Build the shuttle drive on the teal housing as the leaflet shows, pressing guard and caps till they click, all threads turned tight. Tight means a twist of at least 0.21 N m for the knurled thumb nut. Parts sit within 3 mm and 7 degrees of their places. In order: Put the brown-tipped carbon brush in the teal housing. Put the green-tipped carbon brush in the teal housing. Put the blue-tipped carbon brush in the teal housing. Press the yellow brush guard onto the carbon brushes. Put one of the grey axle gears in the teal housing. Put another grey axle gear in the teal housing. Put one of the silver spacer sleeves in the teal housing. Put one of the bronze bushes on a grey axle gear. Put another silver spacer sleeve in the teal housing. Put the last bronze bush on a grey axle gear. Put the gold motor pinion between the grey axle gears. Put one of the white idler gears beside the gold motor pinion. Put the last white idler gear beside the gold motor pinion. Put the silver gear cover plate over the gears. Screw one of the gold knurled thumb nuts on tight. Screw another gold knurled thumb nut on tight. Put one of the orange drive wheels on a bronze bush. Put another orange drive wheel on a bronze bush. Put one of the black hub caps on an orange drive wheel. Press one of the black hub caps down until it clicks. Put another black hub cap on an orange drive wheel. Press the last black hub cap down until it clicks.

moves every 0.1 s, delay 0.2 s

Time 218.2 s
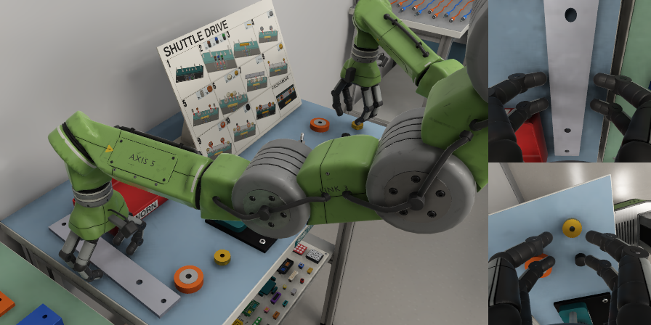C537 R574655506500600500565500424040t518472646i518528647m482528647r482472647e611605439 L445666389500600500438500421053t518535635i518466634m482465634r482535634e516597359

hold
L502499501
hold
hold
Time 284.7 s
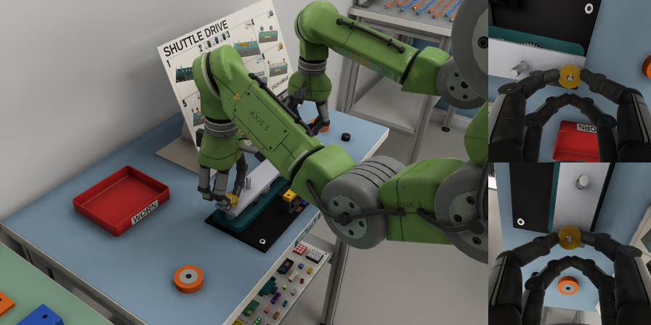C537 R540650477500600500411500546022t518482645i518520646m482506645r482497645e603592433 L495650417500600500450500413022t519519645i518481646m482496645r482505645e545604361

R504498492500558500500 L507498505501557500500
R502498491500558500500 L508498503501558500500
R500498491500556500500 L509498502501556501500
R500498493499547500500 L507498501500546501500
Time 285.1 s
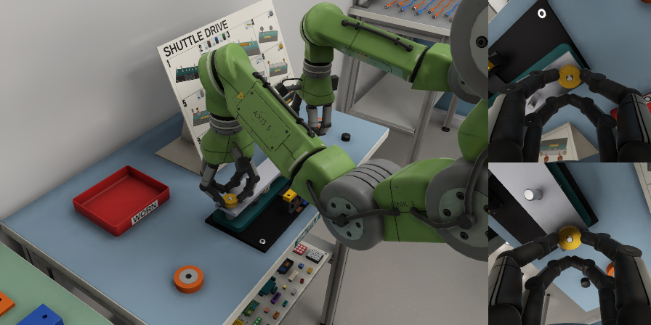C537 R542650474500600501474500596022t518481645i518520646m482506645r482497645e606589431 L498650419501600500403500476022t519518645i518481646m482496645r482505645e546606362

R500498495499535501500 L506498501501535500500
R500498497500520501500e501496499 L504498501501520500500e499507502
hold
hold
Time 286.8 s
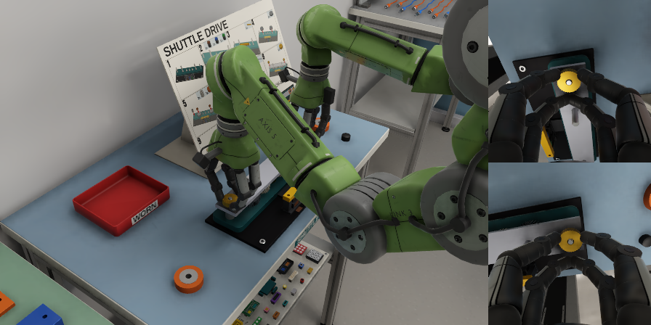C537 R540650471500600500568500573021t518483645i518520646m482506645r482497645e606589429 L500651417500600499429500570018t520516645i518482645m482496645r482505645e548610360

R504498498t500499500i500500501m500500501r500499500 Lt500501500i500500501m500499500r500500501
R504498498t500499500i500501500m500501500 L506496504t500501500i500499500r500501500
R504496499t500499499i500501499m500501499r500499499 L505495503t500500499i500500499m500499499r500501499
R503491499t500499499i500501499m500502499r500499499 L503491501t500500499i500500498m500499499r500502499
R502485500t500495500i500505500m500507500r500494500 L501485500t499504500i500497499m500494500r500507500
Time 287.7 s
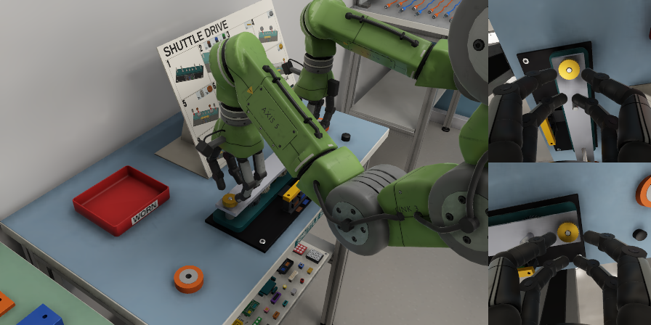C537 R542644471500600500567500574036t518475645i518526646m482515646r482489646e607587429 L502644418500600500429500571033t520524645i518475646m482487646r482514646e547607361

R512503536500453500500t500491500i500508500m500511500r500488500e494521510 L475507450500493500500t499510501i500491500m500488500r500511500e504495477
R514509540500447500500t500497500i500503500m500505500r500495500 L472513446499493500500t500509500i500491500m500489500r500511500
R514510542500444500500t500494500i500506500m500508500r500492500 L472515447500493500500t500505500i500494500
R514513542501444500500t500498500i500503500 L475518451499493500500t500501500i500499500
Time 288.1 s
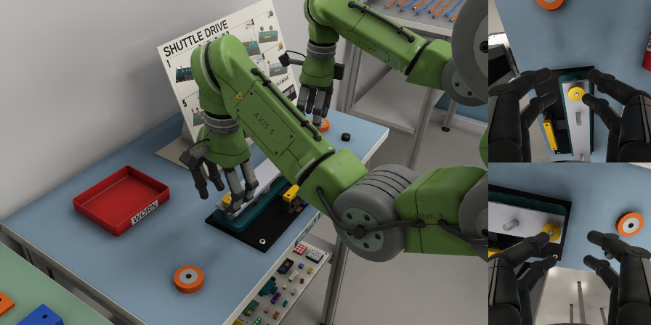C537 R544642481500600500528500596048t518467646i518531647m482528647r482472647e604592433 L495643404500600501424500565047t519532647i518469647m482472647r482527647e549603354

R513514539501447500500t500499500 L479518460499494501500t500499500
R513514536501451500500t500501500 L484517470499496501500
R511515529501461501500 L491514482500498501500
R509515522501470501500 L496511490
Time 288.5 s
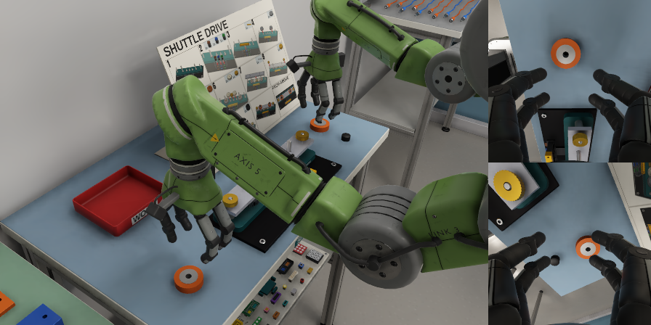C537 R550647498500600499453501588057t518463646i518536647m482535647r482465647e601595442 L484650384501600501418500558057t519537647i518464647m482465647r482535646e549607348

R505513513501481500500
R503509506501490500500
R501505501501496500500 L501500499
L501500499
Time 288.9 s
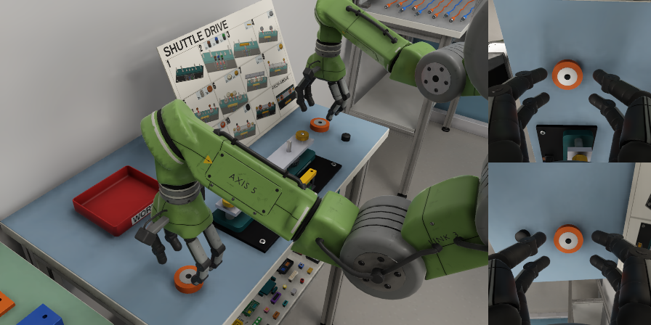C537 R553653508500600499419501559056t518464646i518536647m482536647r482464647e600599447 L482655380500600501417500556056t519536647i518464647m482465647r482535646e549609346

hold
hold
hold
R502504499
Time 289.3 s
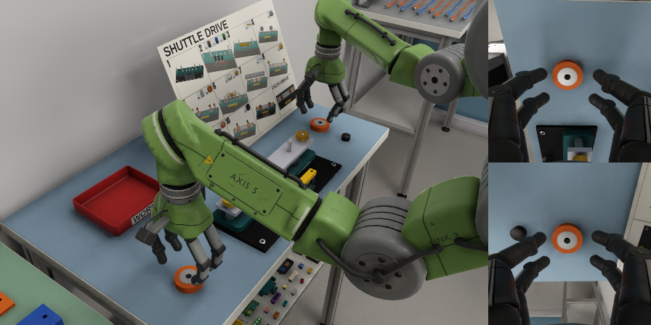C537 R553655508500600500417500556056t518464646i518536647m482536647r482464647e600599447 L482655379500600501417500556056t519536647i518464647m482465647r482535646e549609346

R504509498
R504516498
R502520499
R501517499
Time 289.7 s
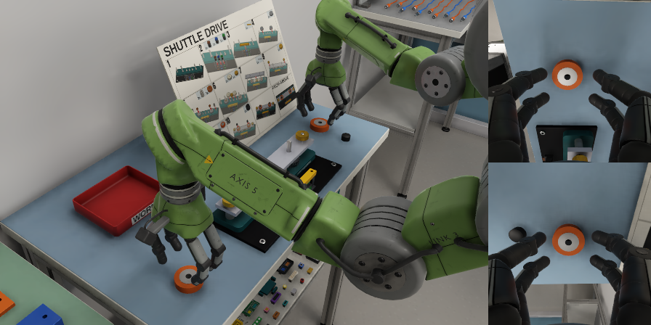C537 R554657508500600500417500556056t518464646i518536647m482536647r482464647e600600447 L482655380500600501417500556056t519536647i518464647m482465647r482535646e549609346

R501511499
hold
R501501499
hold
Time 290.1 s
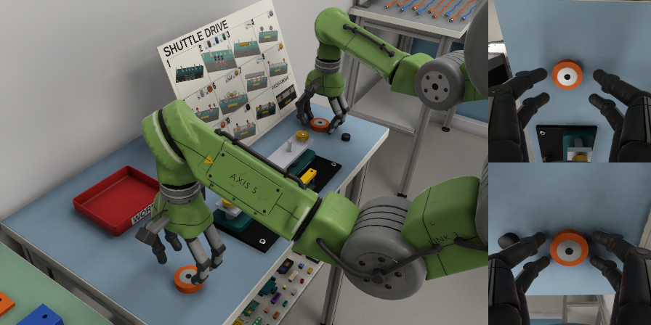C537 R554664508500600500417500556056t518464646i518536647m482536647r482464647e601602447 L482655380500600501417500556056t519536647i518464647m482465647r482535646e549609346

Rt500503500i500497500m500497500r500503500
Rt500505500i500495500m500495500r500505500
Rt500505500i500495500m500495500r500505500
Rt500505500i500495500m500495500r500505500
Rt500505500i500495500m500495500r500506500
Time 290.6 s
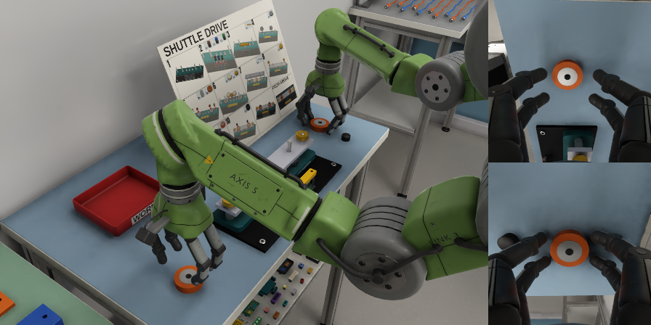C537 R554664508500600500417500556052t518466646i518534647m482534647r482466647e601602447 L482655379500600501417500556056t519536647i518464647m482465647r482535646e549609346

R501500499t500505500i500495500m500494500r500506500
Rt500505500i500495500m500494500r500506500
Rt500505500i500495500m500494500r500506500
Rt500505500i500499500m500494500r500506500
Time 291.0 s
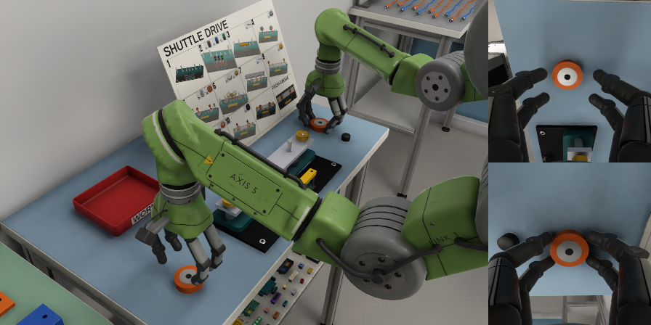C537 R554664508500600500417500556039t518472646i518528647m482529647r482473647e601602447 L482655380500600501417500556056t519536647i518464647m482465647r482535646e549609346

Rt500499500m500494500r500501500
Rt500503499i500493498m500494498r500506498
Rt500509497i500485495m500487495r500514495
Rt500515495i500479493m500480493r500522492
Rt500515495i500479493m500481493
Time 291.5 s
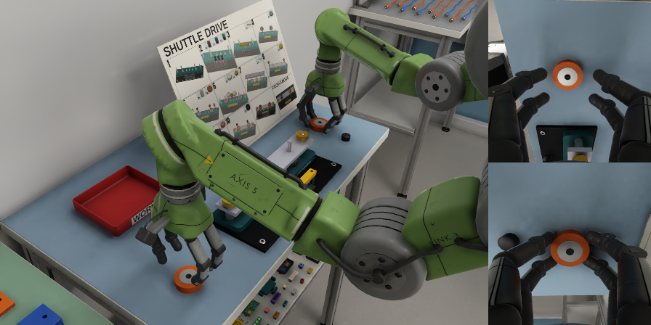C537 R554664508500600500417500556036t518475647i518526647m482524647r482475647e601602447 L482655379500600501417500556056t519536647i518464647m482465647r482535646e549609346

hold
hold
hold
hold
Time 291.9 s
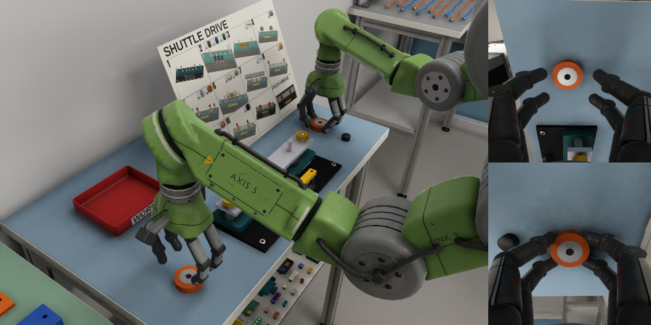C537 R554664508500600500417500556032t519477646i518525646m482523646r482477646e601602447 L482655379500600501417500556056t519536647i518464647m482465647r482535646e549609346

R500500500
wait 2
R500492499
R498483496
R492472485
R485465471
R478464458
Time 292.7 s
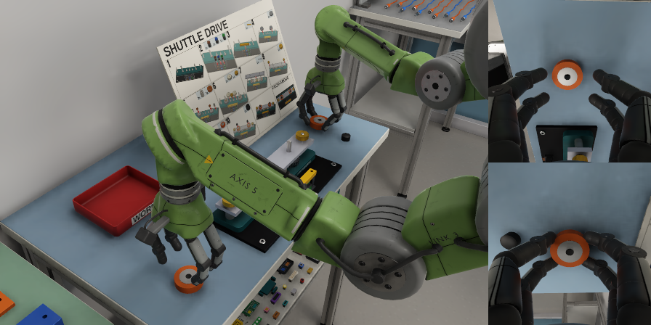C537 R553661508500600500417500556032t519477646i518525646m482523646r482477646e601601446 L482655380500600500417500556056t519536647i518464647m482465647r482535646e549609346

R473468449
R470474444
R469477443
R470481445
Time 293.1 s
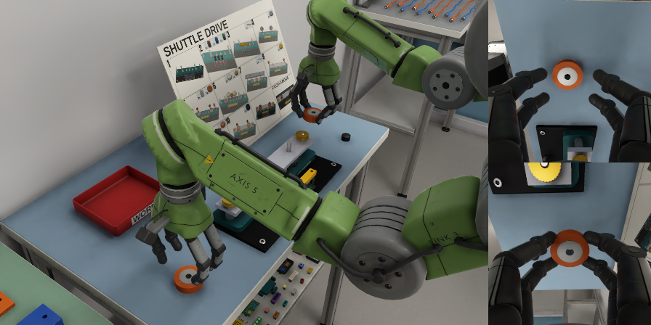C537 R545648492500600501417499556032t519477646i518525646m482523646r482477646e601597439 L482655379500600500417500556056t519536647i518464647m482465647r482535646e549609346

R473485449e493492488
R478492458e493497491
R484499467
R491505481
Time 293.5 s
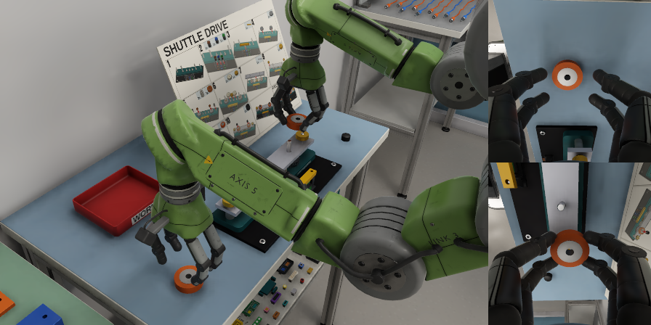C537 R533640470500600501417500556032t519477646i518525646m482523646r482477646e599593433 L482655379500600500417500556056t519536647i518464647m482465647r482535646e549609346

R497508492
R500507498
hold
hold
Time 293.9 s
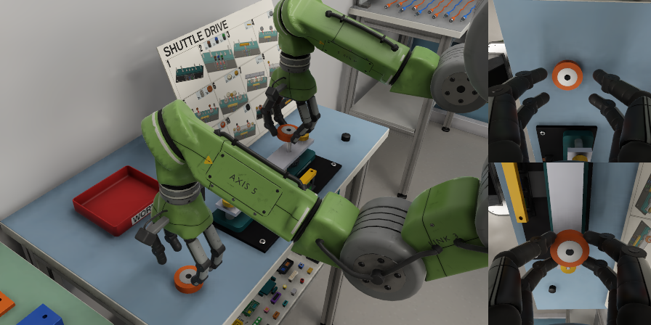C537 R529641461500600501417500556032t519477646i518525646m482523646r482477646e598593430 L481655379500600501417500556056t519536647i518464647m482465647r482535646e549609346

hold
R503499499499500501500
R504500499
R504500499
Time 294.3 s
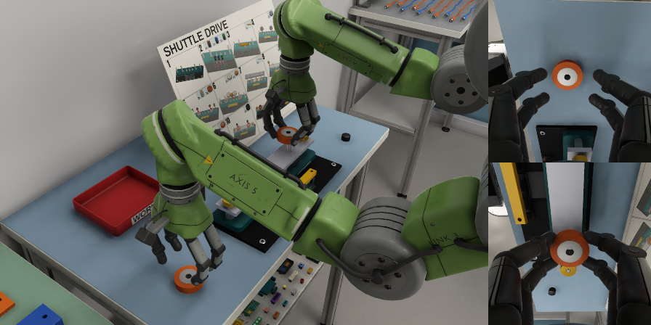C537 R529642461500600500417500556032t519477646i518525646m482523646r482477646e598594430 L482655379500600501417500556056t519536647i518464647m482465647r482535646e549609346

hold
R501502500
R501507500
R501515499
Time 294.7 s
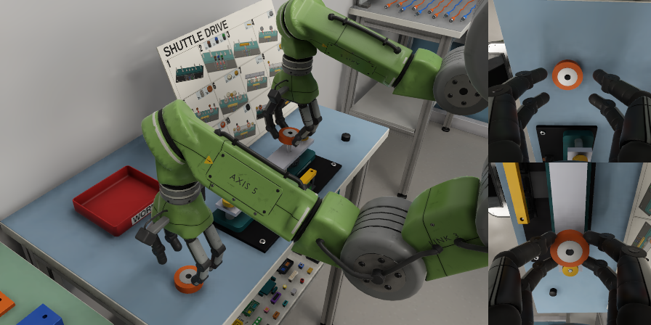C537 R530642461499600499417500556032t519477646i518525646m482523646r482477646e599594430 L482655379500600501417500556056t519536647i518464647m482465647r482535646e549609346

R501519499
R501516500
R501508500
hold
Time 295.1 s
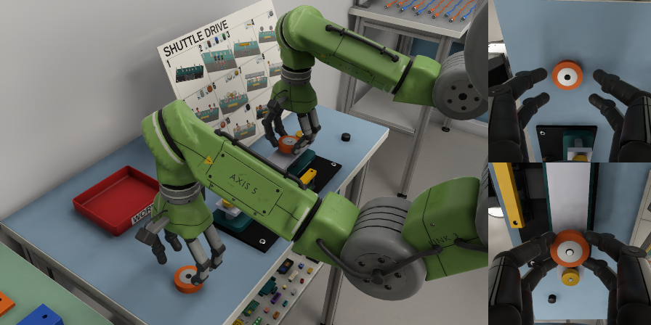C537 R530649461500600499417500556032t519477646i518525646m482522646r482477646e599596430 L482655379500600501417500556056t519536647i518464647m482465647r482535646e549609346

R501500499i501480494m501483494r501520493
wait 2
R501500500t499511497i501484496m501487496r501515495 L502504499
R501501500t500504499i500495499m500495499r500505499 L503510498
Rt500499500i500501500m500501500r500499500 L503517498
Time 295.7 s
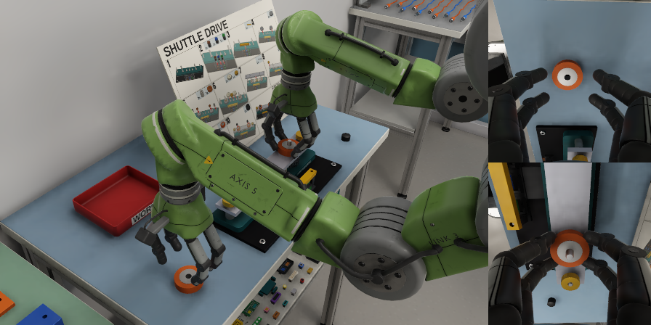C537 R530650461500600499417500556032t519477646i518525646m482522646r482477646e600597430 L482655379500600501417500556056t519536647i518464647m482465647r482535646e549609346

R501500499t500499500m500501500r500499500 L502520499
Rt500498500i500501500m500501500r500498500 L501517499
R501499500t500498500i500502500m500502500r500498500 L501511499t500497500i500503500m500503500r500497500
R501493500t500494500i500506500m500506500r500494500 L501505500t500495500i500505500m500505500r500495500
